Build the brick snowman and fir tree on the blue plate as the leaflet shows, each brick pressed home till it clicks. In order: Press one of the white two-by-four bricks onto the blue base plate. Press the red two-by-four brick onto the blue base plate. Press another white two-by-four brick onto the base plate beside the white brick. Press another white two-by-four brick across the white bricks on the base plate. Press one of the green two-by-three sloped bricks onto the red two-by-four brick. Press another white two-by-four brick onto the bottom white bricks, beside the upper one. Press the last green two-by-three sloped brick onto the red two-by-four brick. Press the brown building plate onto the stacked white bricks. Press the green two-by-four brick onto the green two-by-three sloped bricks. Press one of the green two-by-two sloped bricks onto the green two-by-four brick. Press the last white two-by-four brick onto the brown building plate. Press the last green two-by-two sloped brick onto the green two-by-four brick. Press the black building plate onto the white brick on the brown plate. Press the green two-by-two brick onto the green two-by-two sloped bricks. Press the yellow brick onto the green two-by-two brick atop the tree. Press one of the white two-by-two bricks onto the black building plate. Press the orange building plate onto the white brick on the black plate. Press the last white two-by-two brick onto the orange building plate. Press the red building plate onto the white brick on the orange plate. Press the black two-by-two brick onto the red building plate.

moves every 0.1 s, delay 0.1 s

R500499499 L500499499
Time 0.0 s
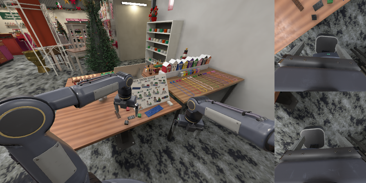C535 R567629323500600500597500478110e581542251 L483610343500600500597500478110e436541281 E513535

R500498499 L500498499
R500494499e500494501 L500494499e500494500
R499488499e500488501 L500488499e500488500
R499481499e500481501 L500482499e500481500
R500477499e500479500 L499478499e500479500
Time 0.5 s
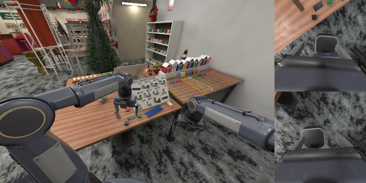C535 R567629323500600500597500478110e581543251 L483609343500600500597500478110e436542281 E513535

R500473500e500477499 L499473499e500478500
R500474499e500478499 L500473499e500478500
R500474499e500478500 L500474499e500478500
R500477499e500478500 L500476499e500478500
R500478499e500478501 L500478499e500478501
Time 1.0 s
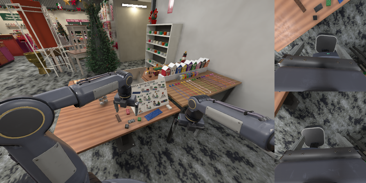C535 R567627323500600500597500478110e581543251 L483608343500600500597500478110e436542281 E513535

R499479499e500478501 L500479499e500478501
R500478499e500478501 L500479499e501478501
R500477499e500478501 L500477499e501478500
R500477499e500478500 L500477499e500478500
R499477499e500478500 L499477499e500478500
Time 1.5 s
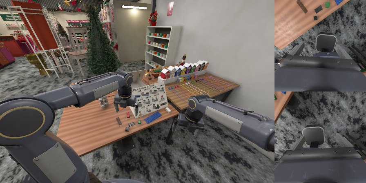C535 R567627323500600500597500478110e581543251 L483608343500600500597500478110e436542281 E513535

R499478499e500478501 L499477499e500478500
R500478499e500478501 L500478499e500478500
R500478499e500478501 L500478499e500478501
R500479499e500479501 L500479499e500479501
R500479499e500479501 L500479499e500479500
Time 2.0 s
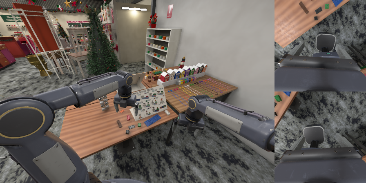C535 R567627323500600500597500478110e581543251 L483608343500600500597500478110e436542281 E513535

R500478499e500478501 L500478499e500478500
R500480499e500478501 L500480499e500478500
R499485499e500479503 L499484499e500479501
R500491499e500487502 L499491499e500487501
R500496499
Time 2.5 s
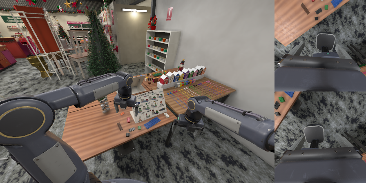C535 R567629323500600500597500478110e581543251 L483610343500600500597500478110e436542281 E513535

hold
hold
hold
hold
B501499501
B504496506
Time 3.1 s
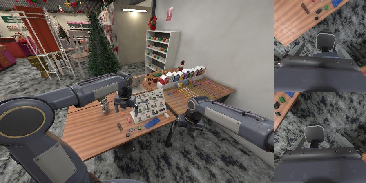C535 R567629323500600500597500478110e581542251 L483610343500600500597500478110e436541281 E513535

B510491514
B516486523
B523481532
B529476540
B534471548
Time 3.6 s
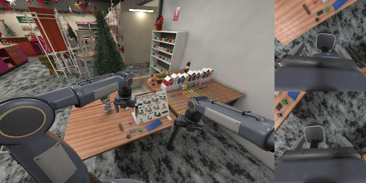C535 R567629323500600500597500478110e580542249 L483610343500600500597500478110e436541282 E513535

B539467555
B544465561
B549461568
B552459572
B554457575
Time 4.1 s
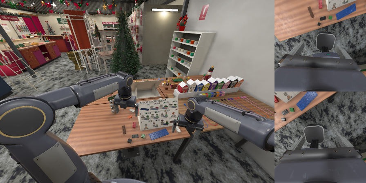C535 R567629323500600500597500478110e579542248 L483610343500600500597500478110e435541281 E513535

B557455578
B559453581
B560453582
B559454581
B560453582
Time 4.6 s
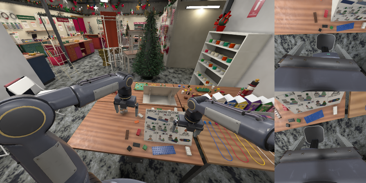C535 R567629323500600500597500478110e578542247 L483610343500600500597500478110e434541281 E513535

B557455578
B556456576
B553458573
B548462567
B545464563
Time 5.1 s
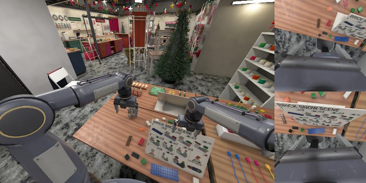C535 R567629323500600500597500478110e578542247 L483610343500600500597500478110e434541281 E513535

B540467556
B534471547
B530475542
B524480534
B517485525
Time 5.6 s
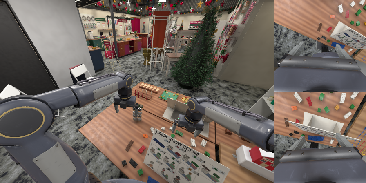C535 R567629323500600500597500478110e580542249 L483610343500600500597500478110e435541281 E513535

B511490516
hold
hold
hold
hold
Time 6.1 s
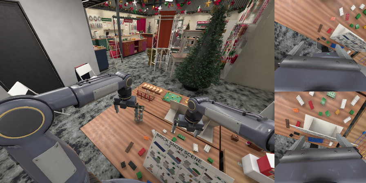C535 R567629323500600500597500478110e581542251 L483609343500600500597500478110e436541281 E513535

hold
hold
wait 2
E496507
E484529
E467557
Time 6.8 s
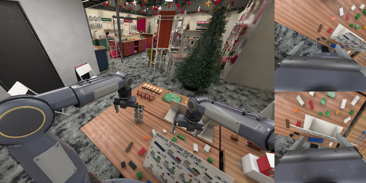C536 R567629323500600500598500478110e581542251 L483609343500600500598500478110e436541281 E513535

E454580
E452583
E463564
hold
hold
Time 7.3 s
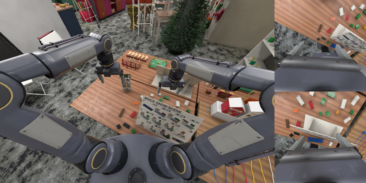C555 R547621338500600500600500497110e575535271 L461602341500600500600500497110e427534271 E502555

hold
hold
hold
hold
R506494502500502500460 L495494497500505500500
R514490505500505500460 L488489494500509500500
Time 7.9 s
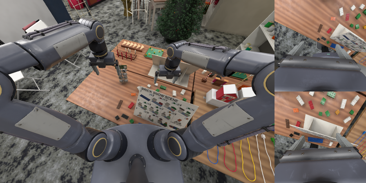C558 R543620341500600500600500500110e573534274 L457601341500600500600500500110e425533270 E500558

R525491509500507500460 L478492489500512500500
R534496514500507500500 L469501484500514500500
R544503518500507500500 L462513481500515500500
R548510520500507500460 L460522480500515500500
R550516521500507499465 L461530481500514500500
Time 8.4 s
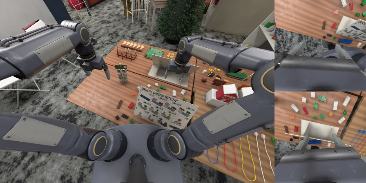C558 R560619348499600499599500489074e575534275 L443602335500600500597500477110e422533261 E500558

R550521521500507499500 L463536482500514500500
R547524520501507500500 L468539484500514501500
R545528519501508500500 L470541485501515501500
R544531518501508499500 L472544486500515500500
R541533517501507499500 L475545488500514500500
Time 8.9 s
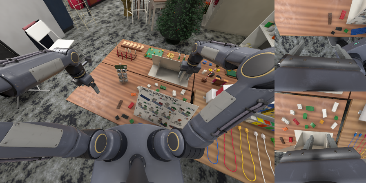C558 R584631359500600499597500475046e578540286 L425622326500600500588500452110e420533254 E500558

R539537516500507500500 L478547489500514501500
R538540516500507500500 L480548489501515501500
R534541515501507500500 L483548491500515500500
R532543513501507499500 L484549492500514500500
R530547511500508499500 L486552493500514500500
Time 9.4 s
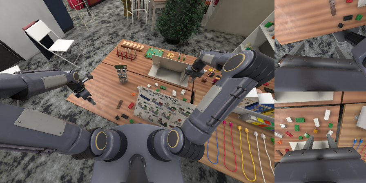C558 R603651367500600500593500463046e584551301 L415647321500600500573500431110e419534263 E500558

R526548511500508500500 L489551494501514500500
R523550509501507500500 L491552495501515500500
R520551508501507500500 L493551496500515500500
R516553506501507499500 L495546497500515501500
R513554505501507499500 L497538498501514501500
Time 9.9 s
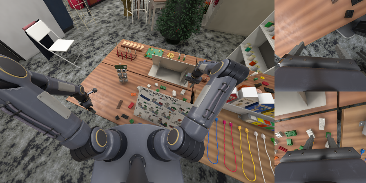C558 R616677373500600499587500451046e591570313 L410673319500600500552499415110e413542284 E500558

R508548503501507500500 L499525499501511500500
R505539501500507500500 L499515499500507500500
R502527500500506500500 L500507499
R501517499500504500500 L500502499500501500500
R500506499
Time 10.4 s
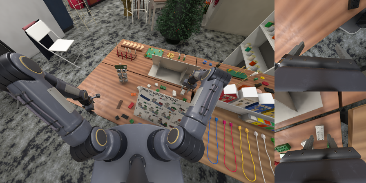C558 R619698374500600499581500442046e594587320 L409684319500600500540500408110e410550295 E500558

R500501499
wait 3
R499499499
hold
R498498498 L499499498
hold
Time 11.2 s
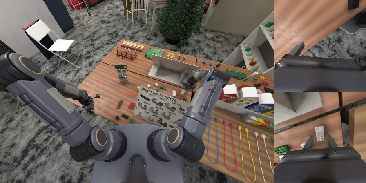C558 R619699374500600500581500441046e594588321 L409684319500600500540500408110e409550295 E500558

hold
hold
R501507500
R501515501
R500519500
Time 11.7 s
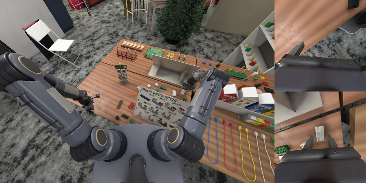C558 R619701374500600500581500441046e594589321 L409683318500600500540500408110e409550294 E500558

R499515500501500499460
R499509499501500499460
R500504499500500500460
R500501499500500500460
R500500499
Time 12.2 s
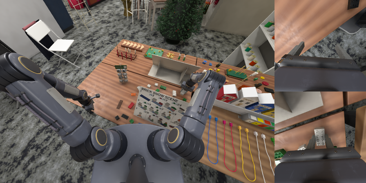C558 R619706374500600500581500441030e594594322 L409683318500600500540500408110e409550294 E500558

hold
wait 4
R500494499
R500487499
R499474499
R498463499500501500500
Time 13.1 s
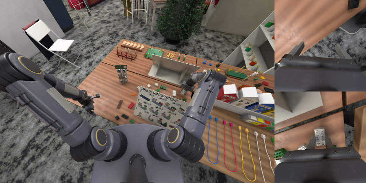C558 R619704374500600500581500441030e594592322 L409683318500600500540500408110e409550294 E500558

R495453497
R492447495
R488444494500501500500
R484445492
R480449489500502501500
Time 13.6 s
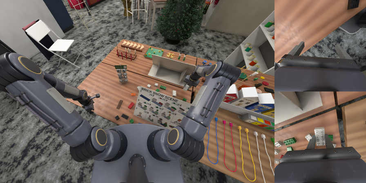C558 R616681373501600500580500440030e591573316 L409683318500600500540500408110e409550294 E500558

R475449487
R471454485499501500500
R467455484499501500500
R463459481
R461462480500501500500
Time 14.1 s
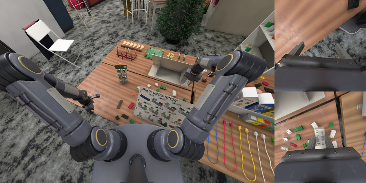C558 R603656366500600500579500438030e583553304 L409683318500600500540500408110e409550294 E500558

R458467479500501500500
R456470479
R454473477499501501500
R453476476
R452479476500502500500
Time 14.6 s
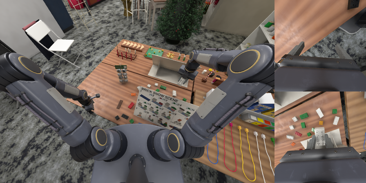C558 R581640356500600500577500437030e575540289 L409683319500600500540500408110e410550294 E500558

R451482476
R450484475
R449486475500501501500
R451489475
R449492474499501500500
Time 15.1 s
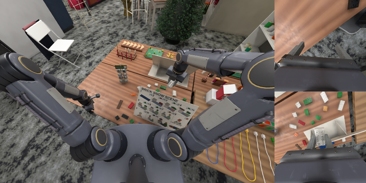C558 R556631344500600501576500435030e571534277 L409683319500600500540500408110e410550295 E500558

R449494474499501500500
R449496475
R449498475500501501500
R451501475500501501500
R456504477500502501500
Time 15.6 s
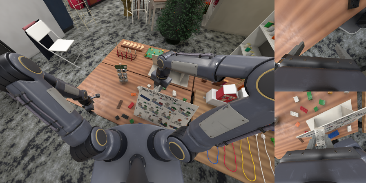C558 R530628331501600500575500434030e567532273 L409683319500600500540500408110e410550295 E500558

R465507482
R477509488
R488508493
R496505497
R499502498
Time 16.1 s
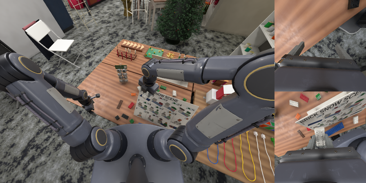C558 R514632323500600500574500432030e561531276 L409684319500600500540500408110e410550295 E500558

R501501499
hold
hold
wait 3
R502499499
hold
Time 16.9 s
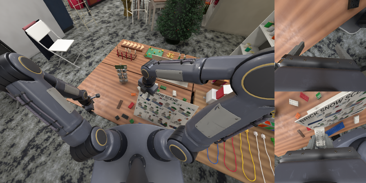C558 R514633323500600500574500432030e560531276 L409683319500600500540500408110e410550295 E500558

R502500499
hold
hold
hold
B499501495
B497504487
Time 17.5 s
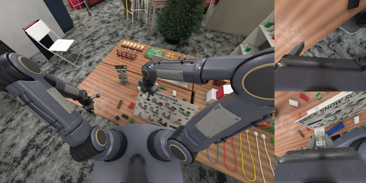C558 R514633323500600500574500432030e561531276 L409683319500600500540500408110e410550295 E500558

B496507476
B494510466
B492513457
B490515449
B490517441
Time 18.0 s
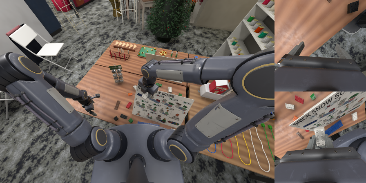C558 R514633323500600500574500432030e561531278 L409683319500600500540500408110e409550293 E500558

B488520433
B487522428
B487523424
B486525418
B486525415
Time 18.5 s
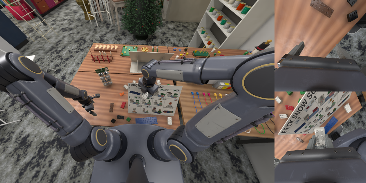C558 R514633323500600500574500432030e561531279 L409683319500600500540500408110e409550293 E500558

B486525415
B486526413
B485526416
B485525417
B486523422
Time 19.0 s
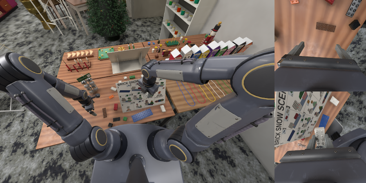C558 R514633323500600500574500432030e561531279 L409684319500600500540500408110e409550293 E500558

B487522425
B488521431
B490518439
B491516446
B492513454
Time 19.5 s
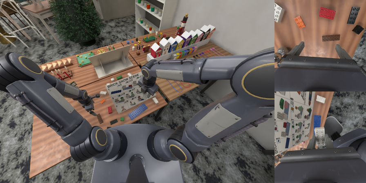C558 R514633324500600500574500432030e561531278 L409684319500600500540500408110e410550294 E500558

B493510464
B495508473
B497505484
hold
hold
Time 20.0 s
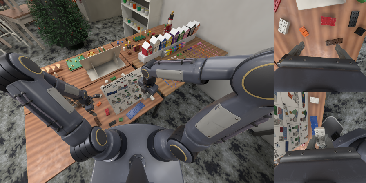C558 R514633323500600500574500432030e561531277 L409684319500600500540500408110e410550295 E500558

hold
L501499499
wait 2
R500498499
R496493497
R490489494
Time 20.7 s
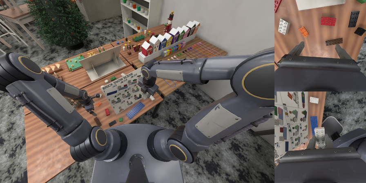C558 R514632323500600500574500432030e561531276 L409683319500600500540500408110e410550295 E500558

R479497489500501500500
R471512486
R468529484500501500500
R469541485
R472549486500501500500
